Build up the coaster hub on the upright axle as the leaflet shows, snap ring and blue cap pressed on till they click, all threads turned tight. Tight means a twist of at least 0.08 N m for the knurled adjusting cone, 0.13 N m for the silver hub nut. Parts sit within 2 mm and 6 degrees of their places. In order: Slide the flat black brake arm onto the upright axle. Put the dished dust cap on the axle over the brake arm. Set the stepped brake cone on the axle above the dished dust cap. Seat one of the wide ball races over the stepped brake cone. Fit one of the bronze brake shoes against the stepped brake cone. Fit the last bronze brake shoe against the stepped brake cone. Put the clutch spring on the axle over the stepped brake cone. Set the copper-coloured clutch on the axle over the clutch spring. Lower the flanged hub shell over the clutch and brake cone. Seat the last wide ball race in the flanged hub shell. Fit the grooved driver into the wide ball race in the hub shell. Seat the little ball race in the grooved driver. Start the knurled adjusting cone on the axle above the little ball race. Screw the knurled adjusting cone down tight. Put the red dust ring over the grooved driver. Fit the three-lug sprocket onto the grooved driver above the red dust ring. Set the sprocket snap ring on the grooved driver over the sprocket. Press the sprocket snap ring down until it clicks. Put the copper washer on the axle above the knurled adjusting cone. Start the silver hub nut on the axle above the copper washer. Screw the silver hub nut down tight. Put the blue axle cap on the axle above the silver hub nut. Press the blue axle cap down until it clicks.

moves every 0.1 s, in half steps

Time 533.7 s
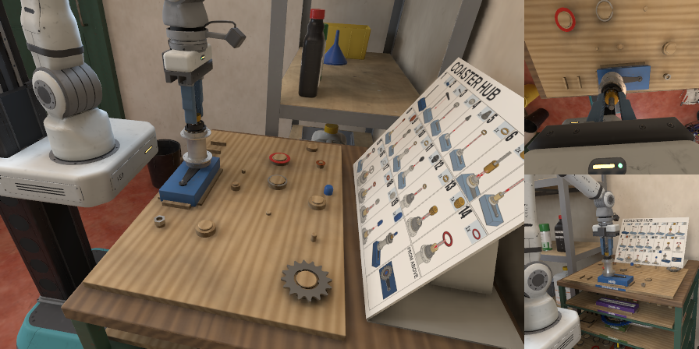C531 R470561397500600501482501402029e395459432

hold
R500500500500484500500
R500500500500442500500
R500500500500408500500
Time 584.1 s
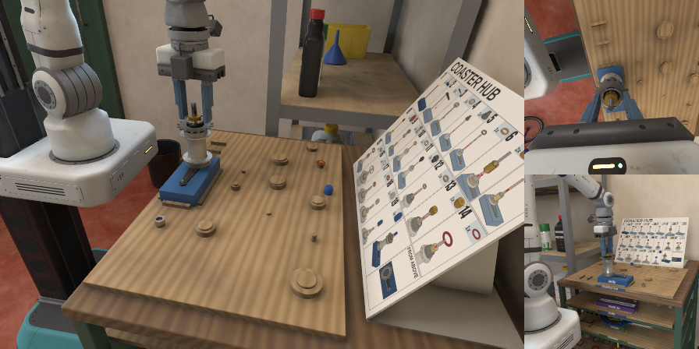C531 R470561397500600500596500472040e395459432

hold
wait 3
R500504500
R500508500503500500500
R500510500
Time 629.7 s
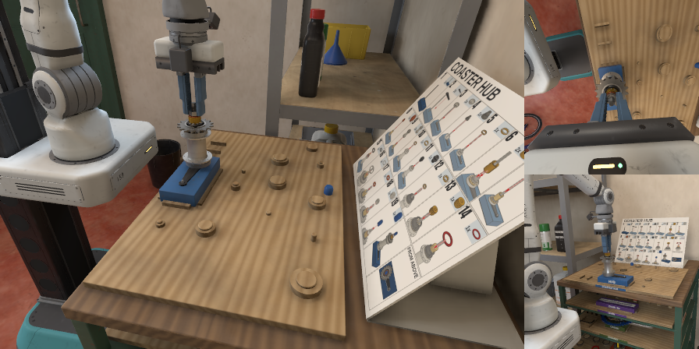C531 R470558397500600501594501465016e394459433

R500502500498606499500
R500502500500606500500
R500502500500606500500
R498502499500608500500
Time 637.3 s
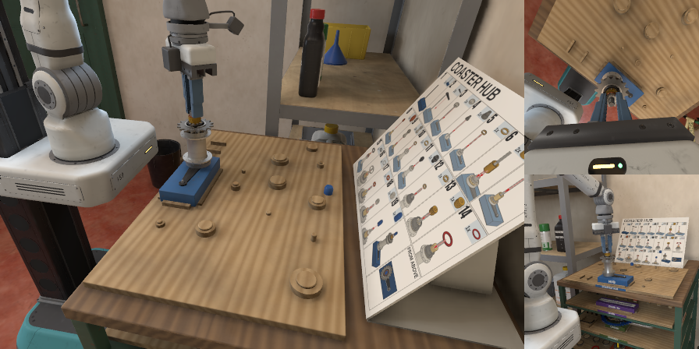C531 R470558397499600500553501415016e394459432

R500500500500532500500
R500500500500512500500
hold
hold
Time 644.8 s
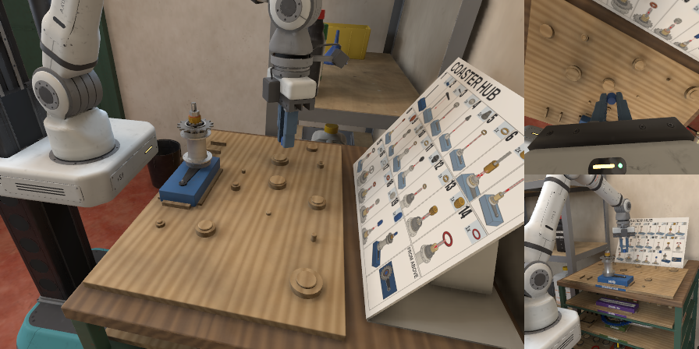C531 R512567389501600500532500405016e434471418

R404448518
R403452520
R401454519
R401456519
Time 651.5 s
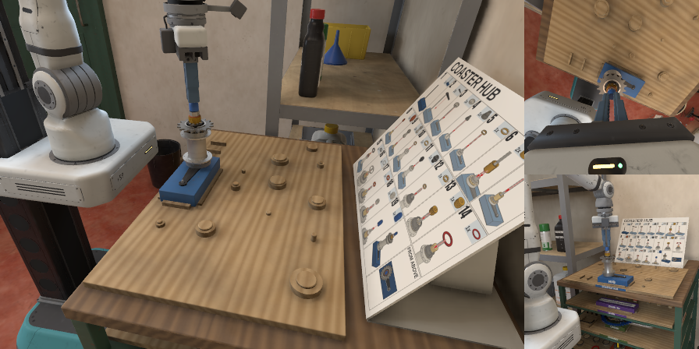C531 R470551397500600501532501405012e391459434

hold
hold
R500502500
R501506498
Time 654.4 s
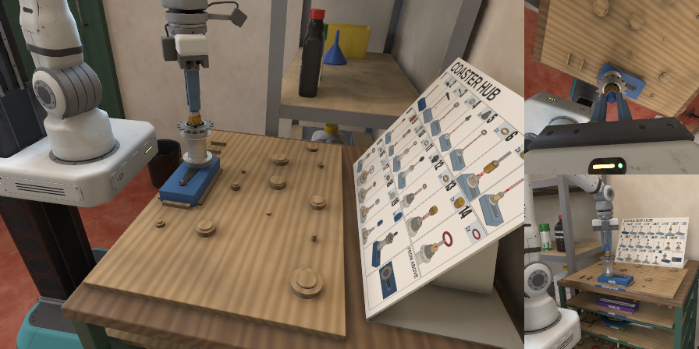C531 R470554397500600501532501405017e392459433

hold
hold
R500494500
R500484500
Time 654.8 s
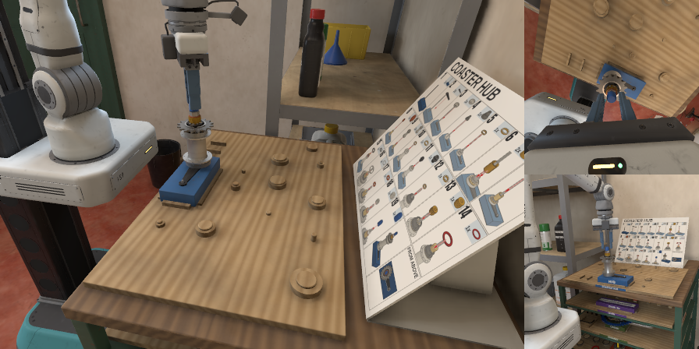C531 R470553397500600501532501405026e392459433

R493466503500500500540
R485444507500500500540
R477428508500500500536
R470422511
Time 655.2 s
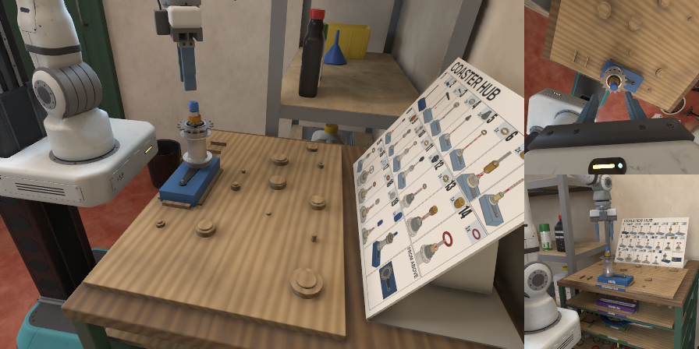C531 R468542398500600501533501405052e386459436

R472428512
R476444510
R483462507
R488476504
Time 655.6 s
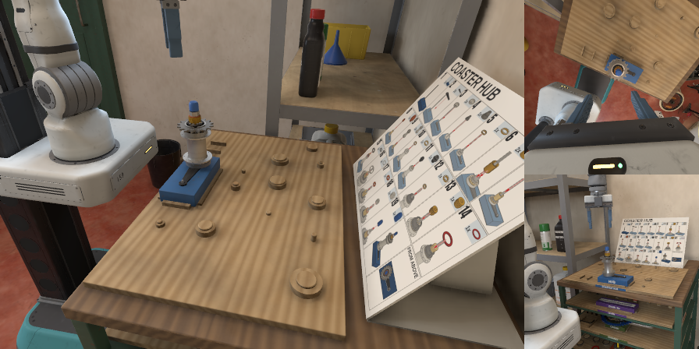C531 R462530400500600501533501405070e379459440

R490488503
R496498502
R499502502
hold
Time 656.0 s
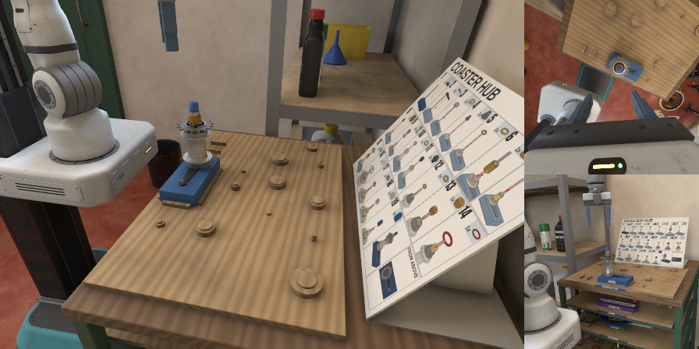C531 R461528400500600501533501405070e378460441

hold
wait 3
R500502500
hold
hold
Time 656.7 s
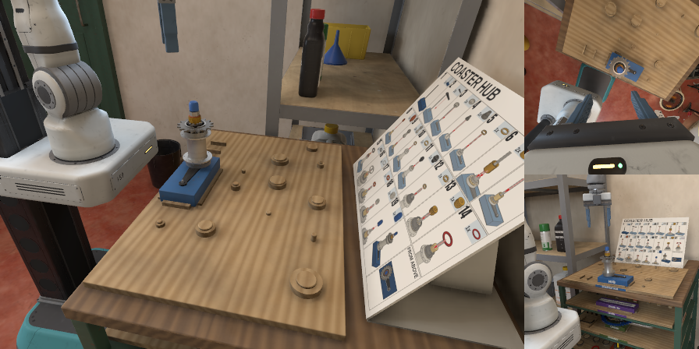C531 R461529400500600501533501405070e378460441

hold
hold
hold
hold
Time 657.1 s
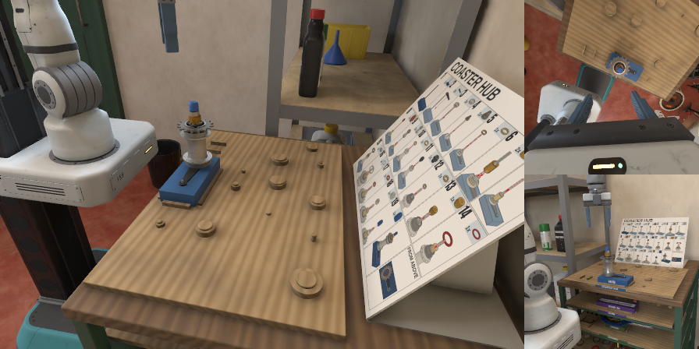C531 R461529400500600501533501405070e378460441

hold
hold
hold
hold
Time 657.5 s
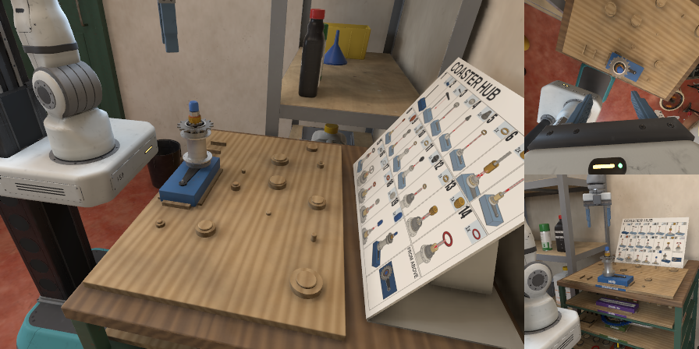C531 R461529400500600501533501405070e378460441

done
